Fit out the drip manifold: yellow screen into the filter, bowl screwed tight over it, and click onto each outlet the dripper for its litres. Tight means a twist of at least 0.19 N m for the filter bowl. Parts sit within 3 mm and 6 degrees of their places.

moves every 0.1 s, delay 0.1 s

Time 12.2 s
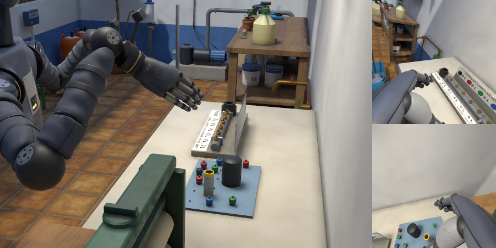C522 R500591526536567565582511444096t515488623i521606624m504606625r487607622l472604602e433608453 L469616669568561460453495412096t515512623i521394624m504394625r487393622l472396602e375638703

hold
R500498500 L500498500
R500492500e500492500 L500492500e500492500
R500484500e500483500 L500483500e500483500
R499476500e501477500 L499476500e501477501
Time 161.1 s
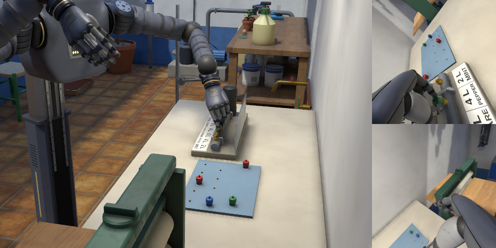C522 R459566532571567522520511403096t515488623i521606624m504606625r487607622l472604602e360583526 L535656631528596498500503600005t515467623i515439625m507455563r490457556l478458551e512593734

Lt500501500i500498500
L500499500t500502500i500497500
Lt500502499i500496499
Lt500507500i500493500m500500502r500501502l500501501
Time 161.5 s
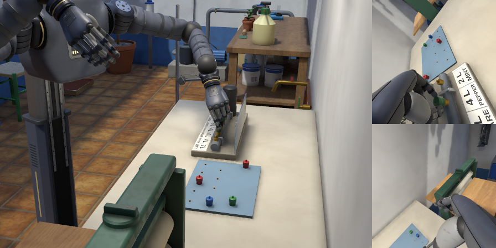C522 R459566532571567522520511403096t515488623i521606624m504606625r487607622l472604602e360583526 L535655631528596497500503600010t516471624i515436626m507455563r490457556l478458551e512593734

Lt500508500m500503504r500504504l501502505
Lt500505500m500502508r500501505l500501504
Lm500501507r500501503l501502504
Lt500500501m500499506r500499504l501501504
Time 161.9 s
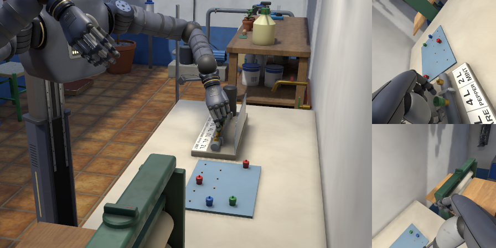C522 R459566532571567522520511403096t515488623i521606624m504606625r487607622l472604602e360583526 L535655631528596498500503600019t515477624i515430626m507458569r490459560l478460555e512593734

Ll501501504
Lr500499503
L500495500m500499502r500500502l500500502
L500485500
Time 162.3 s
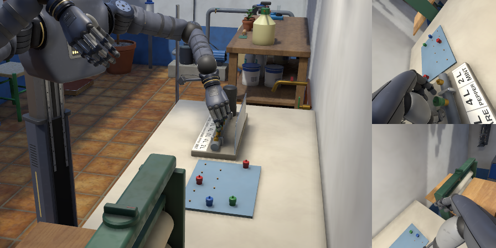C522 R459566532571567522520511403096t515488623i521606624m504606625r487607622l472604602e360583526 L535655631528596498500503600019t515477625i515429626m507457573r490458564l479461559e512593734

L497478491500502500500r500501501
L493479474501505500500r500501501
L489486458501507500500
L487494449501509500500
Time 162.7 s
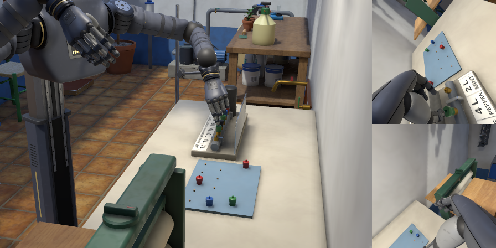C522 R459566532571567522520510403096t515488623i521606624m504606625r487607622l472604602e360583526 L532647624528596497504502600020t515477625i515429626m507456574r490459565l479461560e514592730

L486501446500510500500e513510451
L486505447500510500500
L486507449500510499500
L486509449500511499500
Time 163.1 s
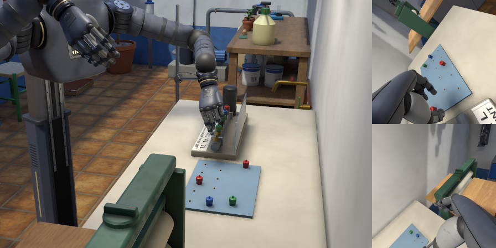C522 R459566532571567522520511403096t515488623i521606624m504606625r487607622l472604602e360583526 L526648602527596494518501598020t515477625i515429626m507456574r490460566l479461560e519597710

L486511448500511500500
L486512448500511500500
L487513449500510499500
L487514451500509499500
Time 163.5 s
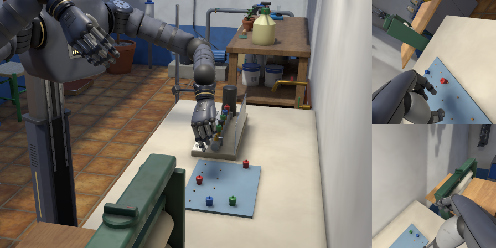C522 R459566532571567522520511403096t515488623i521606624m504606625r487607622l472604602e360583526 L520653580526596490534500594020t515477625i515429626m507456574r490460566l479461560e518601688

L488516458500507499500e488504456
L491517468500506500500
L495513481
L498506492499501500500
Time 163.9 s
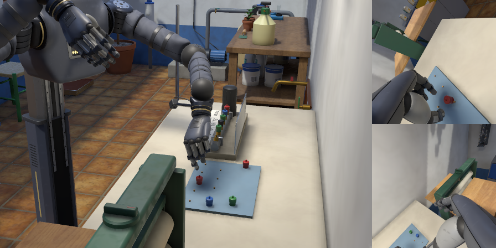C522 R459566532571567522520511403096t515488623i521606624m504606625r487607622l472604602e360583526 L515660563525596489544499590020t515477625i515429626m507456574r490460566l479461560e513603669

hold
hold
hold
hold
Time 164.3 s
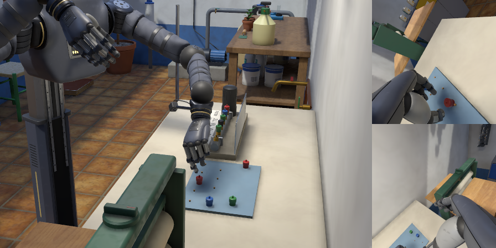C522 R459566532571567522520511403096t515488623i521606624m504606625r487607622l472604602e360583526 L515660562525596488544500590020t515477625i515429626m507456574r490460566l479461560e512604667

L500507500
L500514501
L500518501
L500517500
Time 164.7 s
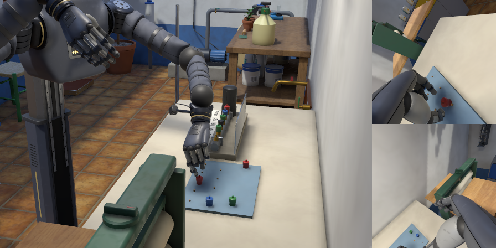C522 R459566532571567522520511403096t515488623i521606624m504606625r487607622l472604602e360583526 L515664562525596488544500590020t515477625i515429626m507456574r490460566l479461560e511606667

L500515500
L500512500
L500507500
hold
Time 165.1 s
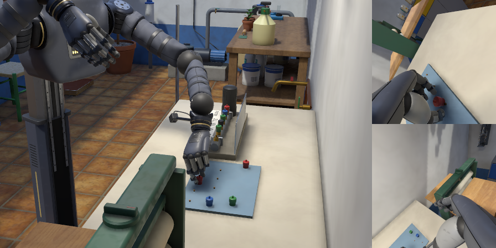C522 R459566532571567522520511403096t515488623i521606624m504606625r487607622l472604602e360583526 L515670562525596488544500590020t515477625i515429626m507456574r490460566l479461560e509609666

hold
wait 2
Lt500494500i500505500
Li500506500
Lt500494500i500506500
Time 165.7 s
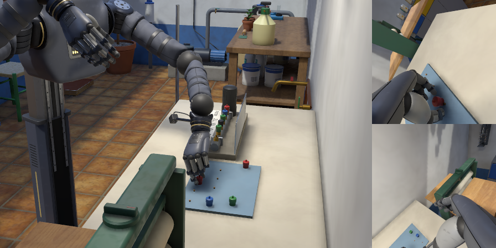C522 R459566532571567522520511403096t515488623i521606624m504606625r487607622l472604602e360583526 L515671562525596488544500590016t516475625i515432626m507456574r490460566l479461560e509609666

Lt499494500i500506500
Lt499495500i500506500
Lt500494500i501507500
Lt501488496i502513496m500500499r500500499l500500499
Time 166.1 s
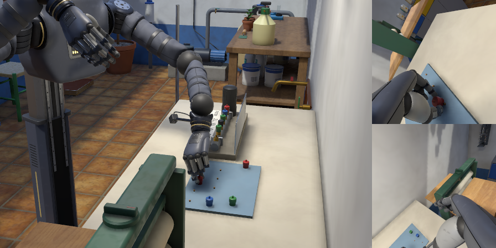C522 R459566532571567522520511403096t515488623i521606624m504606625r487607622l472604602e360583526 L515670562525596488544500590008t515470625i515437626m507456575r490460566l479461560e509609666

Lt503476491i504523490m500500497r500500497l501500497
L500499500t504467484i506532483
L500490500t504468485i506531484m500500497r500500497l501499497
L500480503t504467485i506532484m500500497r500500497l501500497
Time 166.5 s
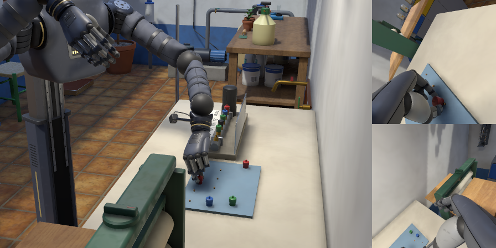C522 R459566532571567522520511403096t515488623i521606624m504606625r487607622l472604602e360583526 L515670562525596488544500590005t515468624i516439625m507456572r490460563l479461557e509609666

L504475516500498500500m500500497l500500498
L508474530500495500500m500500497r500500497l500500498
L512477542500492500500e518486544
L513480548500491500500m500500497r500499497l500499498e515487548
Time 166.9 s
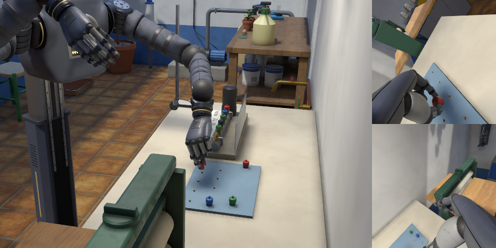C522 R459566531571567522520511403096t515488623i521606624m504606625r487607622l472604602e360583526 L518660571526596489539500592005t515468624i516439626m507456568r490460560l479461554e514605674

L514482550500491500500
L513484549501490501500m500500497l500499498
L513485549501490501500m500500497r499499498
L513486549500490500500
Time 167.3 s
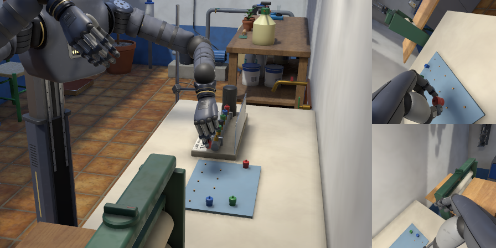C522 R459566532571567522520511403096t515488623i521606624m504606625r487607622l472604602e360583526 L524652592527596493526500597005t515468624i516439626m507456565r490459557l479459552e519601695

L514487550500491500500
L513489548501492500500m500499499r500498499l500499499
L511494540501494500500
L508498529500495500500
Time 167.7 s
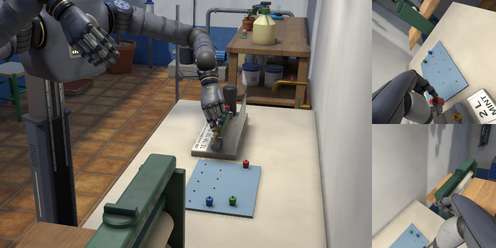C522 R459566532571567522520511403096t515488623i521606624m504606625r487607622l472604602e360583526 L530647612529596496513500599006t515468624i516439626m507455563r490457556l478459551e518596715

L504501515
L501500504
hold
hold
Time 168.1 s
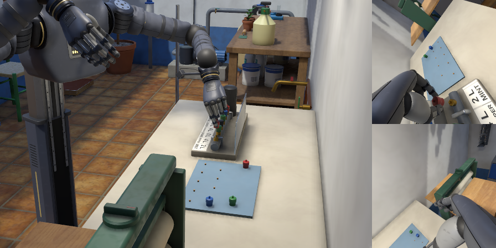C522 R459566532571567522520511403096t515488623i521606624m504606625r487607622l472604602e360583526 L531647618529596497510500600006t515468624i516439626m507455563r490457555l478458551e516594723

L500506500t505467485
L501512501498500500500
L501515501
L500514501
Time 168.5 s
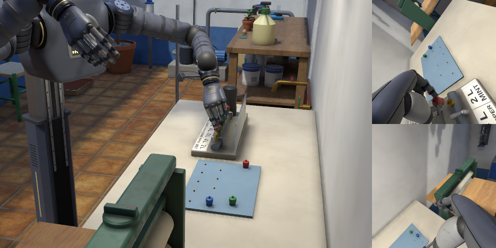C522 R459566532571567522520511403096t515488623i521606624m504606625r487607622l472604602e360583526 L532650618528596495510502599006t515468624i516439626m507455563r490457555l478458551e516595723

L499510500
L500507500
L500506500
L500505500
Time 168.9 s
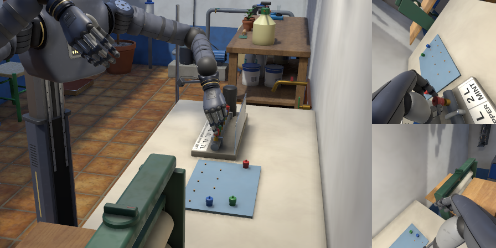C522 R459566532571567522520511403096t515488623i521606624m504606625r487607622l472604602e360583526 L532654618528596495510502599006t515468624i516439626m507455563r490457555l478458551e515597723

hold
hold
hold
L501503500499500500500t507456476i508542474e501498500
L502507501t508454473i509544471
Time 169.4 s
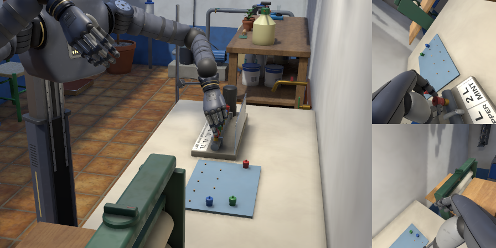C522 R459566532571567522520511403096t515488623i521606624m504606625r487607622l472604602e360583526 L532655618528596495510502599006t515468624i516439626m507455563r490457555l478458551e515598723

L503508501498500500500
L503511501t508454473
L503512500499500501500i510546470
L504513499
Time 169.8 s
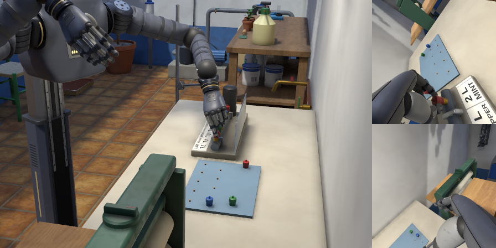C522 R458565532571567522520510403096t515488623i521606624m504606625r487607622l472604602e360583526 L532657619529595492510505599005t516466624i516438625m507455563r490457555l478458551e515597723

L505514499500500501500t506455474
L505515499
R504502497
hold
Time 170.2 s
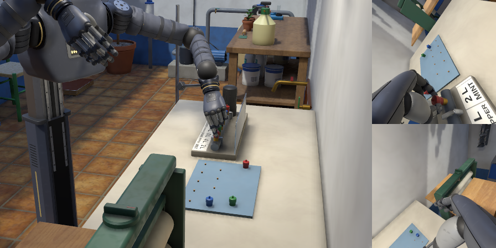C522 R457565533571567522520510403096t515488623i521606624m504606625r487607622l472604602e360583526 L532657619528595491510506599005t515466624i516438625m507455563r490457555l478458551e515598724

hold
hold
L503508499502500500500
L501502499504500500500
L501500499
